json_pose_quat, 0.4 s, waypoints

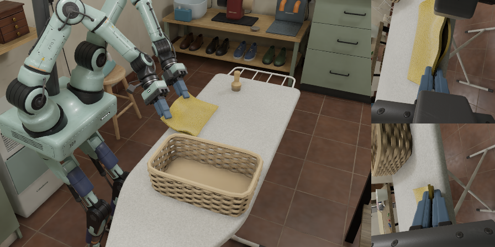R 369 28 917, 66 -43 -61, -68 -1 -73, 7. L 367 181 916, 66 -44 -61, -68 -1 -73, 7. Camera 900 -891 1632, -36 73 -58, 90 43 -2
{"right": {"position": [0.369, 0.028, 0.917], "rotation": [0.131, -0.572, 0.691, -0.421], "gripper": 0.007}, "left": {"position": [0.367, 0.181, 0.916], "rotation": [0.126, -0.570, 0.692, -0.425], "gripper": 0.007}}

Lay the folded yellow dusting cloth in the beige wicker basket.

{"right": {"position": [0.373, 0.028, 0.961], "rotation": [0.133, -0.571, 0.691, -0.422], "gripper": 0.000}, "left": {"position": [0.371, 0.182, 0.961], "rotation": [0.129, -0.568, 0.691, -0.428], "gripper": 0.000}}
